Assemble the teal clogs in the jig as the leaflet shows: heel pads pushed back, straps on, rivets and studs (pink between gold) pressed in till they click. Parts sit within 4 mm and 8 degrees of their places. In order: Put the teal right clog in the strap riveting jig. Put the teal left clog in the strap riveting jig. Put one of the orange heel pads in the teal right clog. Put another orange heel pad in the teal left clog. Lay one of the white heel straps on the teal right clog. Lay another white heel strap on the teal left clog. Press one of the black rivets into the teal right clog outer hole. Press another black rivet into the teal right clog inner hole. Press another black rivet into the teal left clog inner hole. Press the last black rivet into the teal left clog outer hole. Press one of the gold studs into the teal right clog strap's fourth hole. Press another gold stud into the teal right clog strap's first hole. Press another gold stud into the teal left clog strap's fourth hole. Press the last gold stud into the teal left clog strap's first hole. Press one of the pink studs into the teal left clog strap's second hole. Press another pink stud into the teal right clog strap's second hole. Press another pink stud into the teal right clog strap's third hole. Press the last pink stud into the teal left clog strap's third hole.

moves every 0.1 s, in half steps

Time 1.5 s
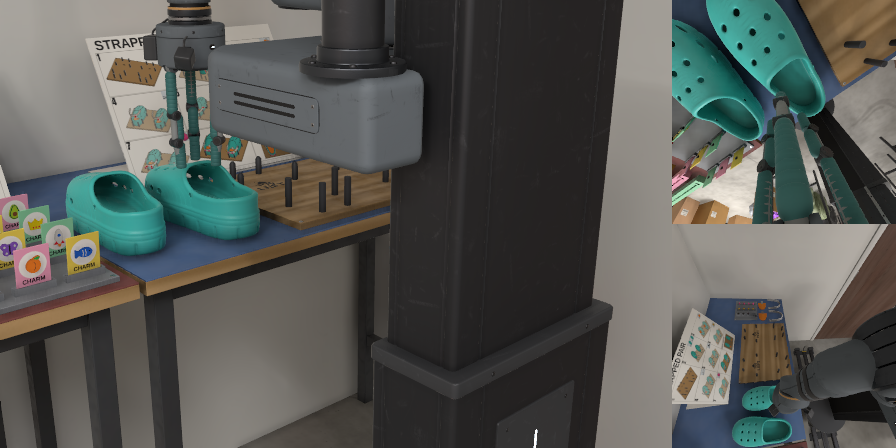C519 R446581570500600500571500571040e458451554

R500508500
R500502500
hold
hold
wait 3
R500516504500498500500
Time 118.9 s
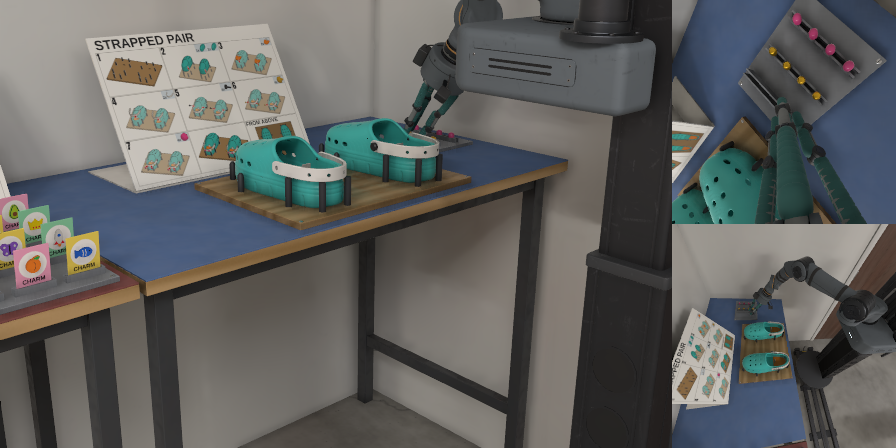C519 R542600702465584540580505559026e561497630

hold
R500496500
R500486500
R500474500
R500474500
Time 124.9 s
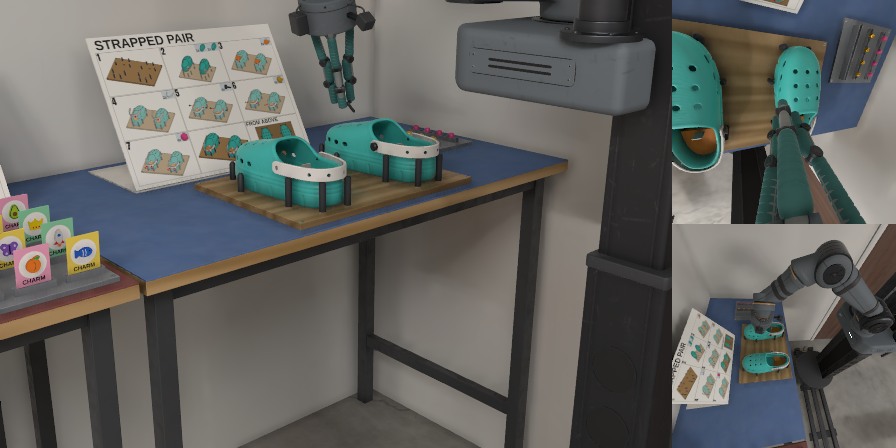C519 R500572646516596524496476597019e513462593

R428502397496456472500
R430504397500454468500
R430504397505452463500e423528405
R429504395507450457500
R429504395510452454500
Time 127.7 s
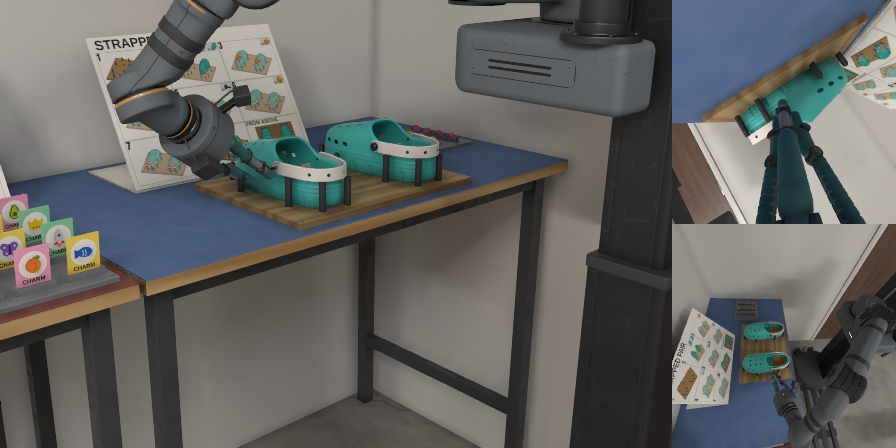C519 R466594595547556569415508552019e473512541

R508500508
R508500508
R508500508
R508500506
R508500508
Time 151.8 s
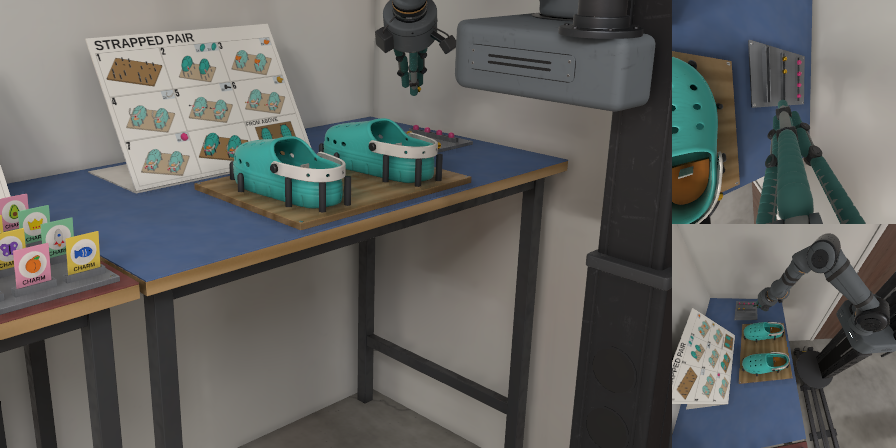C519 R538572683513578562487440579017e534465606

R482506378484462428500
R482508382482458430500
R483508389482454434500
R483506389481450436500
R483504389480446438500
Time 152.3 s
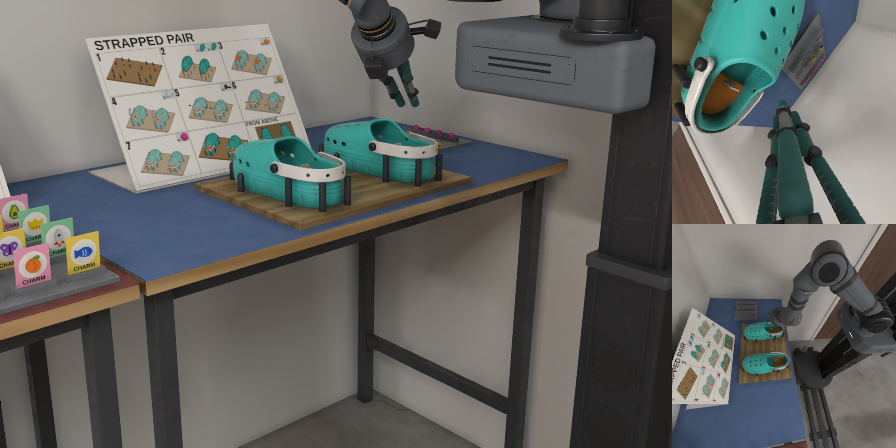C519 R533573652533571562428477566017e514463595

R485506390481446440500
R486514388483444441500
R487524391484444444500
R490548414488450452500
R495572444491458459500
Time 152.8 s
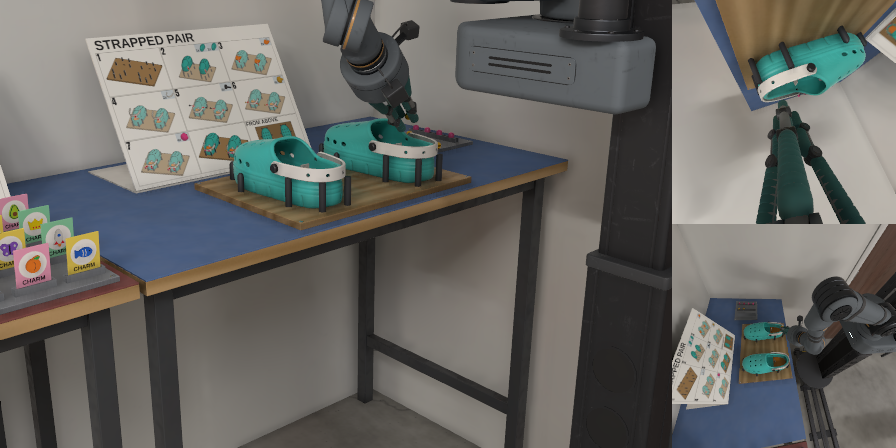C519 R529579623534562570406528521017e495476579

R498574473494472474500
R499560491496486490500
R501538498497494497500
R500522500
R500510500
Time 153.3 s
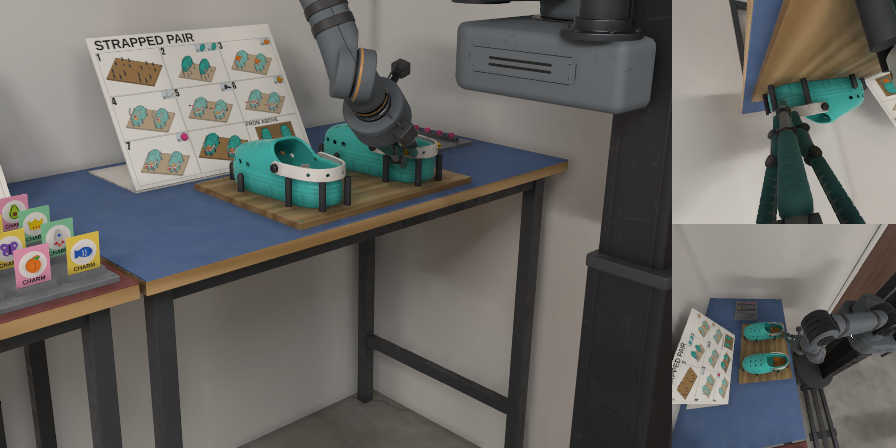C519 R529593620532560573409541507017e489494578

R500504500
hold
hold
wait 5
R498502504
R495502507
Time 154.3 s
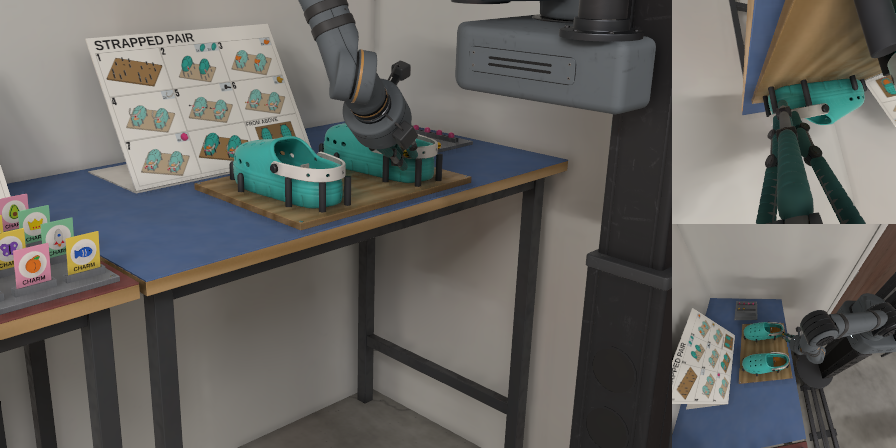C519 R529594620532560573409540507017e489494579

R494504508502500501500
R495504507
R498502506
R501500509
R502500510
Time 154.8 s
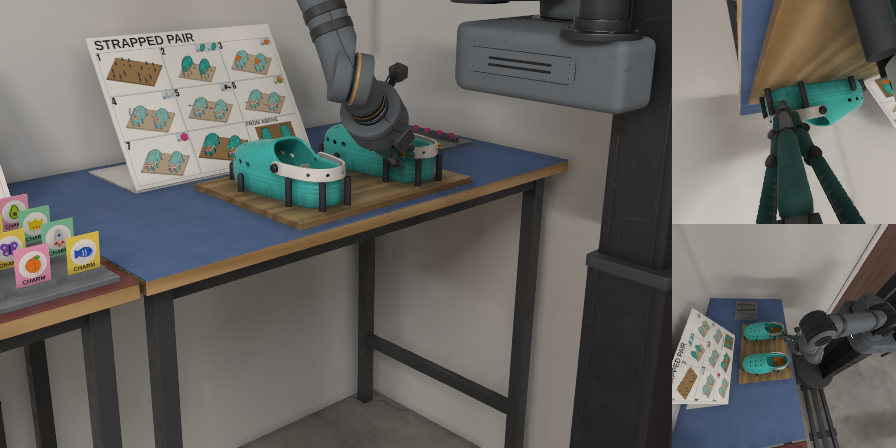C519 R528594622532560574409540507017e489495580

R504500510
R503500508
R503500508
R504500510
R504500510
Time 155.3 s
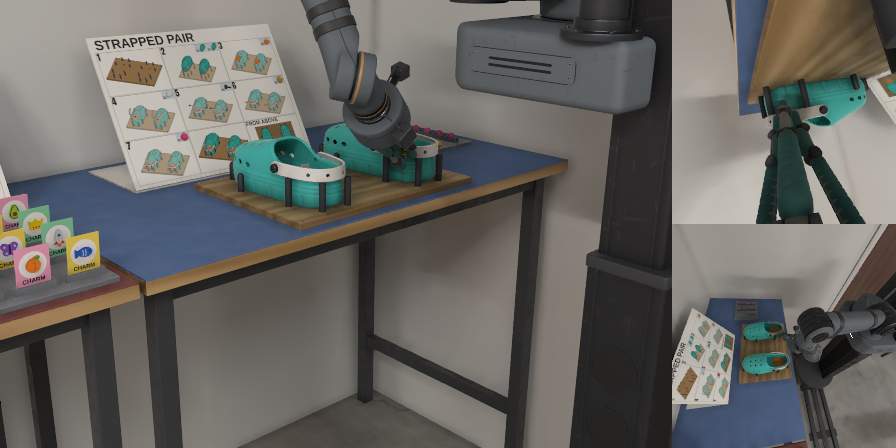C519 R529594624532560574409540507017e491495583

R504498512
R505500515
R499500502
hold
hold
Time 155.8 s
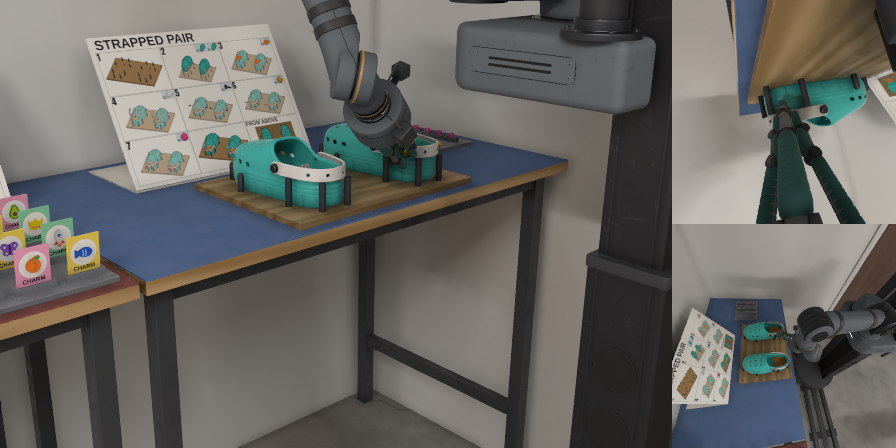C519 R529594624532560573409540507016e491495583

hold
hold
hold
R499500497
R496500494
hold
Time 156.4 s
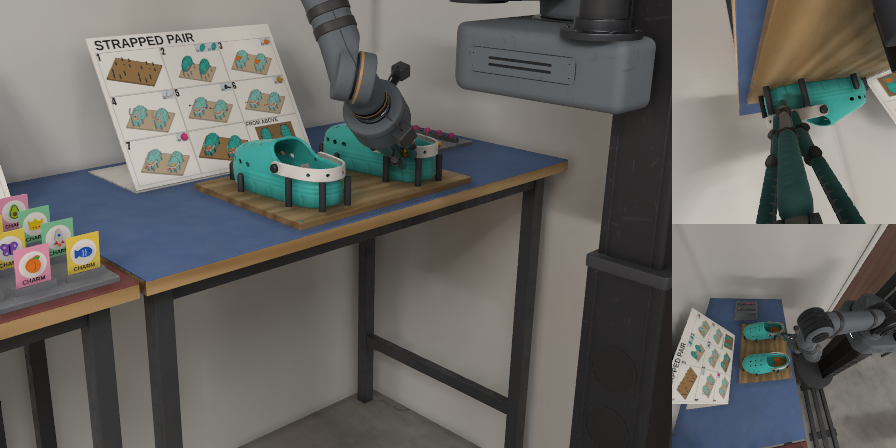C519 R529594624532560574409540507017e490495582

hold
hold
hold
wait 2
R496500498
hold
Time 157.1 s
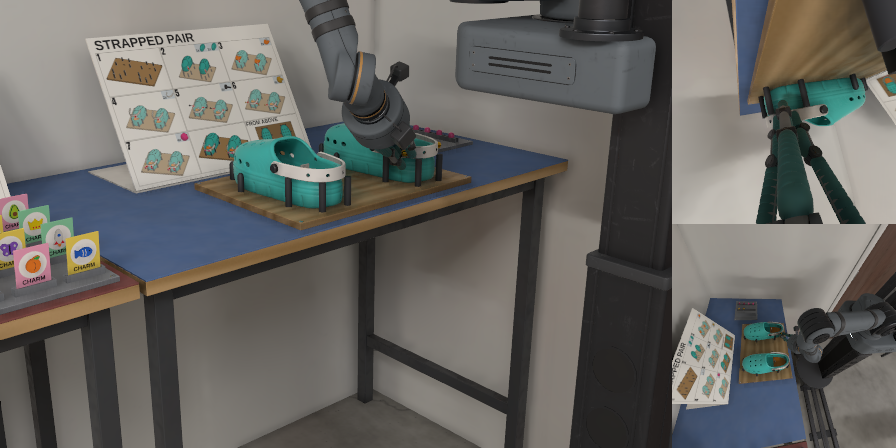C519 R528594624532560574409540508017e490495581

hold
hold
hold
R500500500500500500512
hold
hold
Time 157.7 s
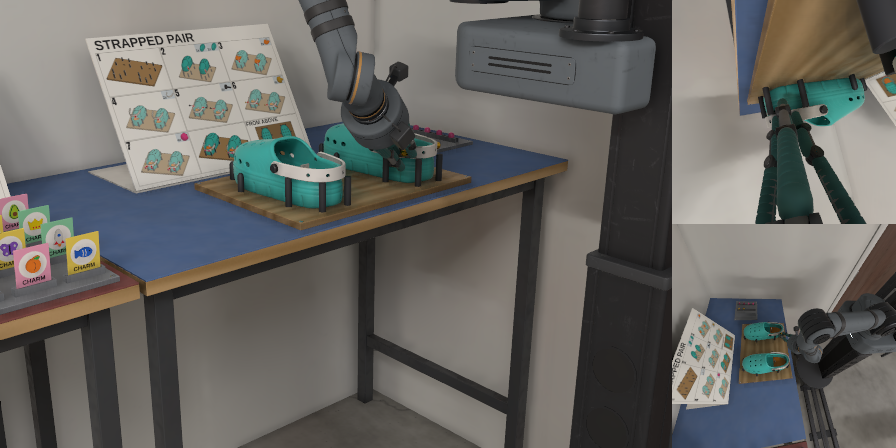C519 R528594624532560574409540508025e490495581

hold
hold
hold
R498494495
R493484486
R492468482500502500500
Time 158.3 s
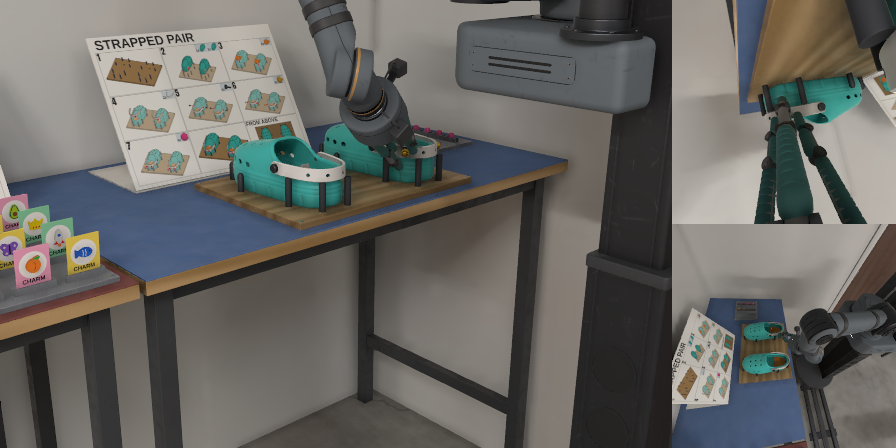C519 R527592622532560574409540508029e489493579

R495452487501504503500
R498436506504516512500
R502422527506532526500
R507432557509544541500
R513462588512552548500
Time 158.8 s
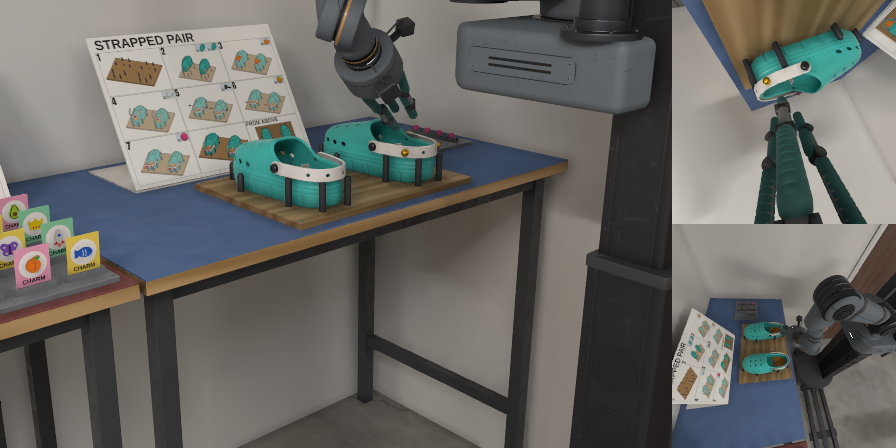C519 R527575629536564568407517533029e496471579

R518486607515556552500
R517496609516556554500
R516496602518552555500
R516494598520550556500
R519494599519548560500
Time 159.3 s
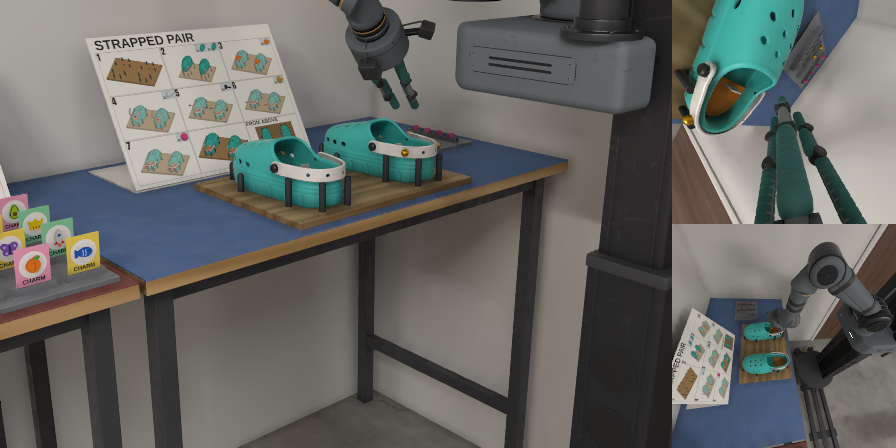C519 R532573657534572560440467573029e513464597

R521496602518544562500
R523494607516542565500
R524494610515538569500
R523494605512532566500e582520521
R522494594506522559500
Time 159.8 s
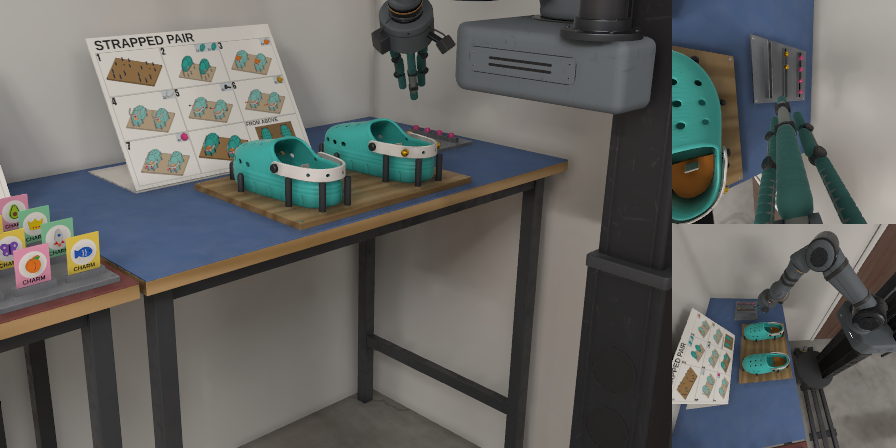C519 R539572686511579561498439579029e533464608

R519494584502516553500
R525498591496512552500
R525502606491510557500
R523524607488504556500e581590581
R512554596485498552500
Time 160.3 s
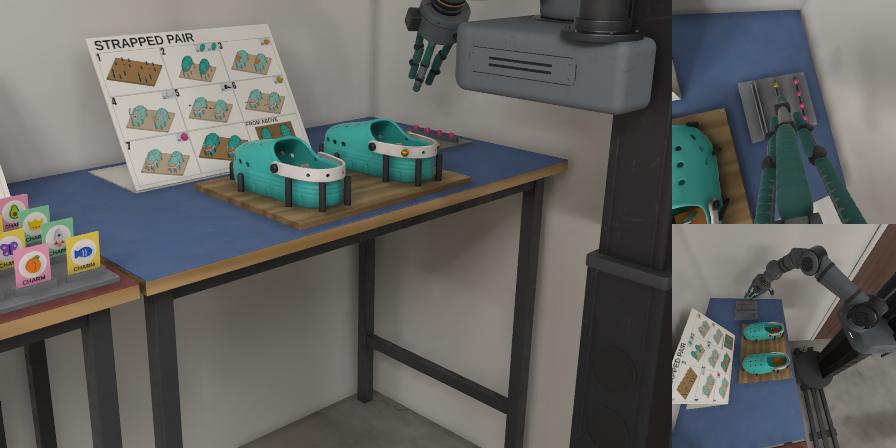C519 R545575711478582554534455583029e553481619

R504580569484496543500
R496592535487494531500
R491582511492494518500
R490562504
R490542502
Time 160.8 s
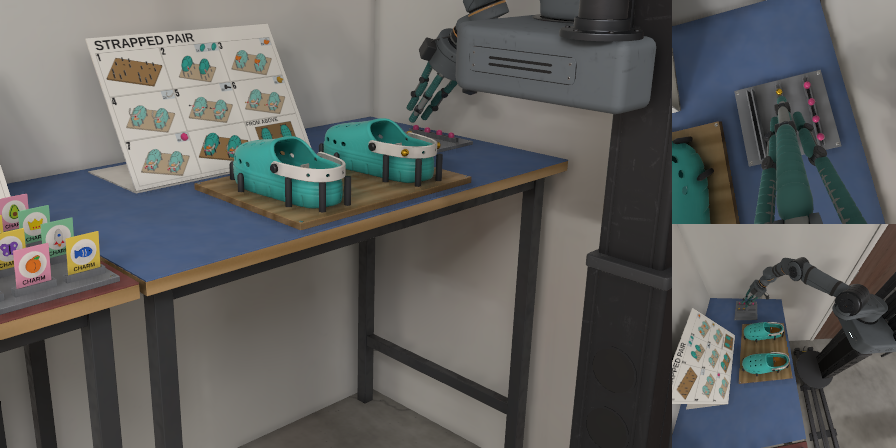C519 R545594719461580545539470587029e565502637

R494526500502500501500
R498514499
hold
R498502499
hold
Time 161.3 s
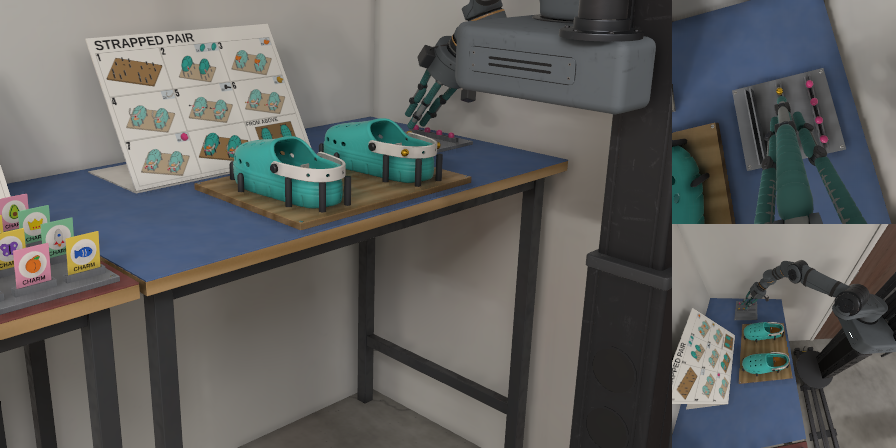C519 R544597719461580545539470587029e565505637

hold
hold
hold
R494510504
R489520511
R488524514e495530507
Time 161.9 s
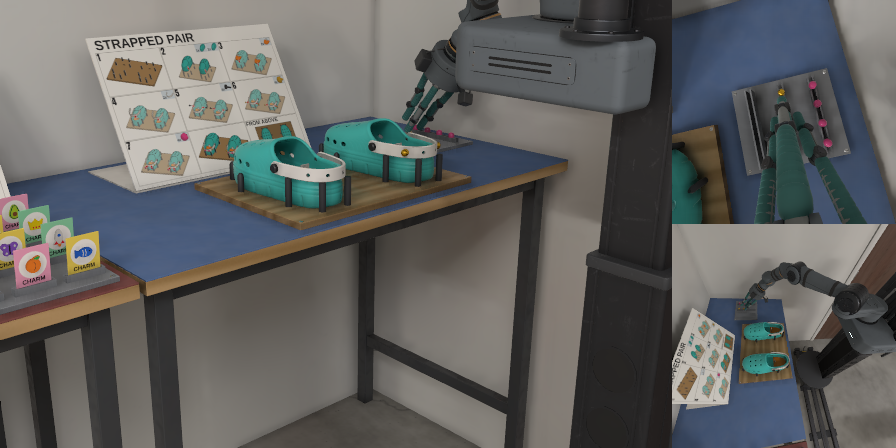C519 R543599721461580545539470587029e565507638

R490520513
R491514507
R496508505501500503500
R498504504
R501502503500500500500
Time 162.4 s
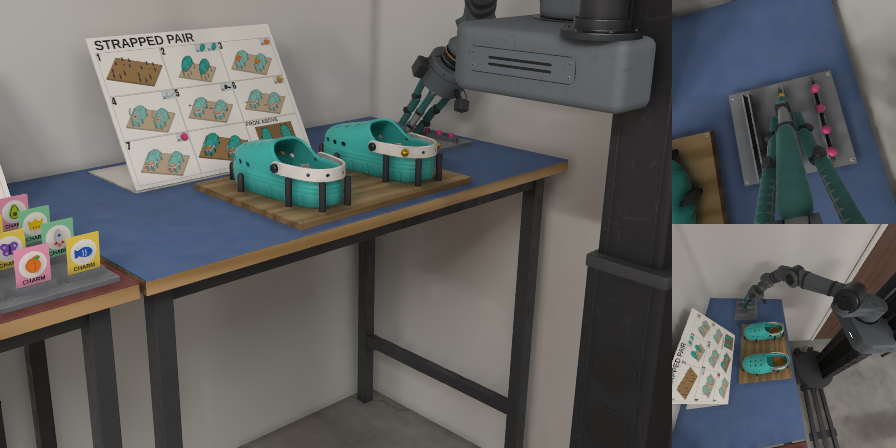C519 R541602723460580545539470587029e565512640

hold
hold
R500500500500500500482
R500500500
hold
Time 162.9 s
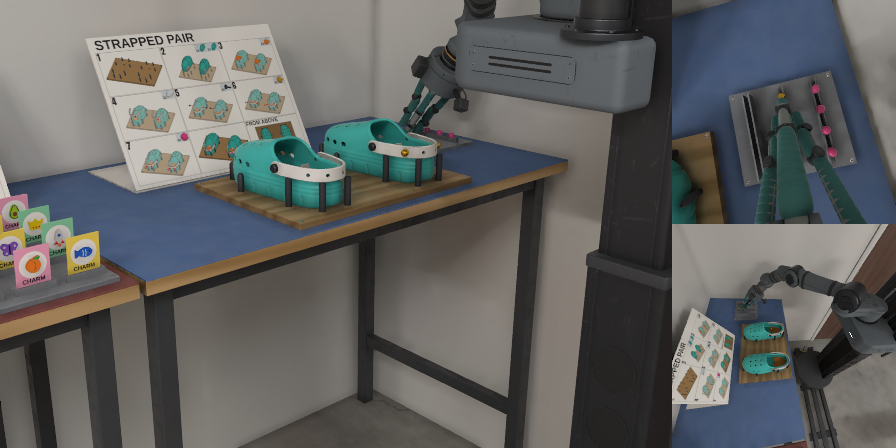C519 R541602723460580545539470587021e565512640

hold
hold
hold
R500496500500500500493
R500480500
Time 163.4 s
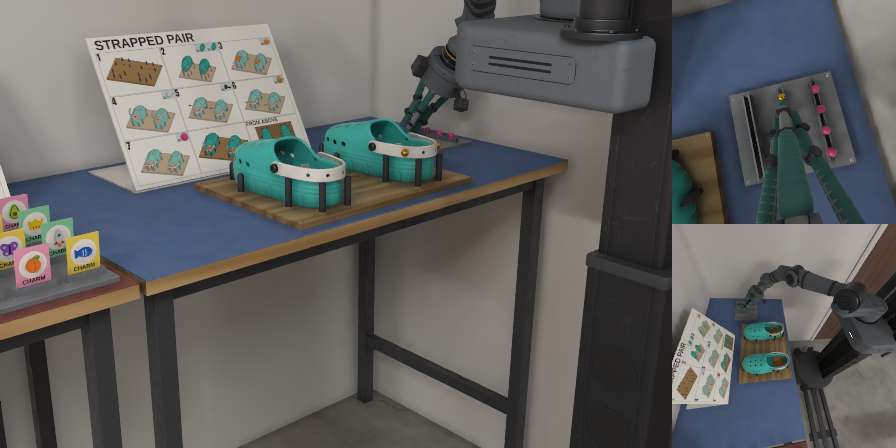C519 R541602723460580545539470587017e564512640

R500458500
R500428500496504505500
R501406498488510512500
R497394486480516518500e510408502
R494398467473522523500e509408489
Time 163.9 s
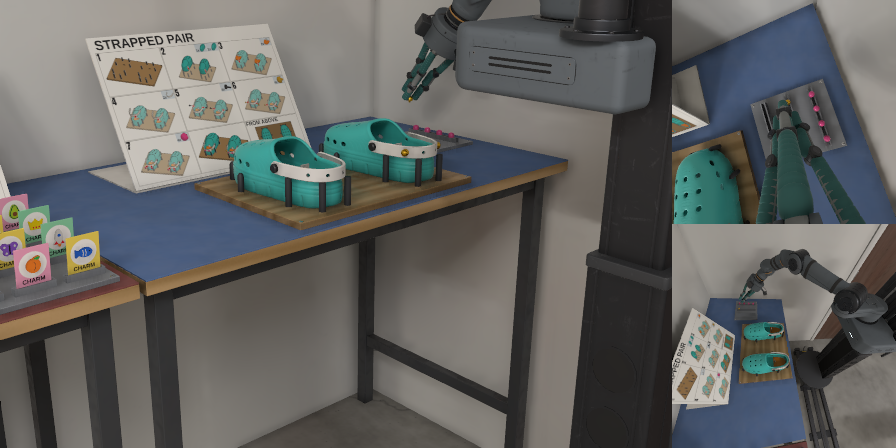C519 R541579721457580542550482585017e565494639

R483424437470526526500e502418475
R476456408464528528500e499428465
R471482393462530530500e498442462
R471498388457532530500e500458468
R471504388453532530500
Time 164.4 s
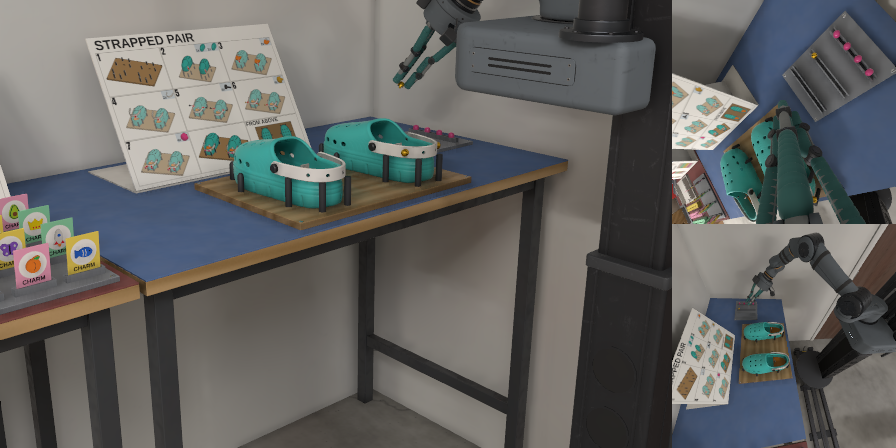C519 R534571695446579529571524566017e565476630

R471506386449534529500
R471506386447536528500
R470506386444536525500
R468506385442534524500e506484490
R470508386441534521500e508490492
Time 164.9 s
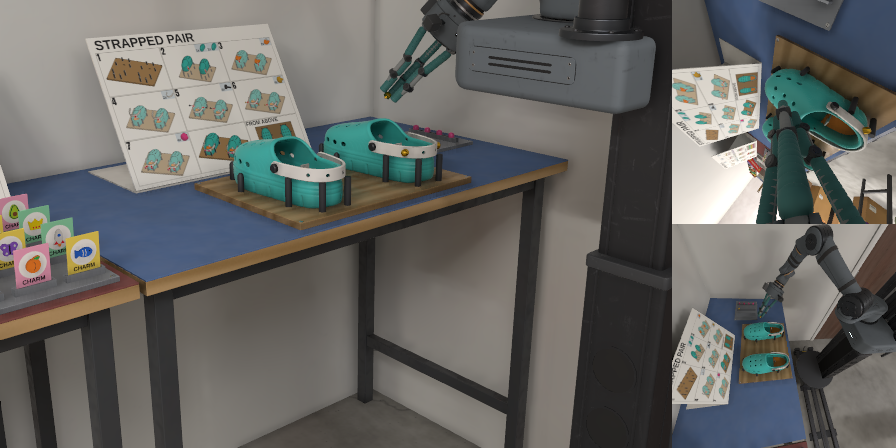C519 R527572665435575512576562518017e566468625

R470508384440534519500e509492495
R470506384441532517500e509496495
R469504383442530515500
R467504380442528510500
R467506380443526507500
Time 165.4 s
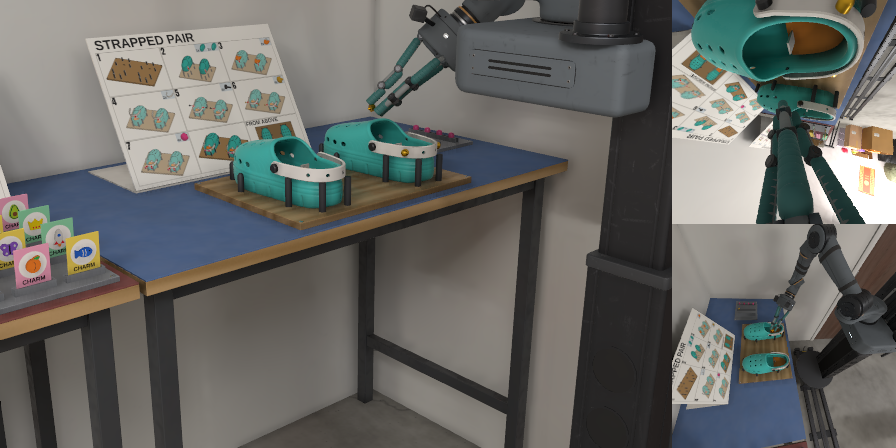C519 R518574633427568494565566461017e568467623

R469506383446524506500
R470514384450522505500e504526502
R472526391455518503500
R476554416463514500500
R487576449470510498500
